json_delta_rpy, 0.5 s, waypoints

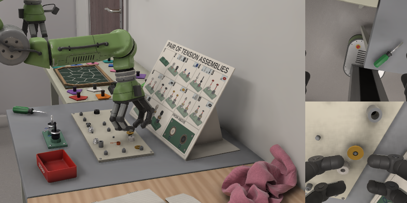R 613 -224 31, 10 -22 -97, 90 43 0, 26, tips 18 -21 131, 18 21 131, -18 21 130, -18 -21 130. L 369 198 201, -1 0 -100, 20 -98 0, 126, tips 18 74 147, 18 -74 147, -18 -74 147, -18 74 147. Base. Camera 261 -1535 587, 28 90 -32, 96 -29 2

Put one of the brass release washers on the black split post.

{"right": {"position": {"x": 0.8, "y": -0.2, "z": -3.5}, "grip": 0.16, "thumb": {"thumb_x": 0.0, "thumb_y": 3.0, "thumb_z": -1.0}, "index": {"index_x": 0.0, "index_y": -5.0, "index_z": -2.0}, "middle": {"middle_x": 0.0, "middle_y": -4.0, "middle_z": -1.0}, "ring": {"ring_x": 0.0, "ring_y": 4.0, "ring_z": -1.0}}, "left": {"position": {"x": -0.4, "y": 0.0, "z": 0.1}}, "base": {"forward": -0.1, "left": -0.1, "turn_left": 0.0}}
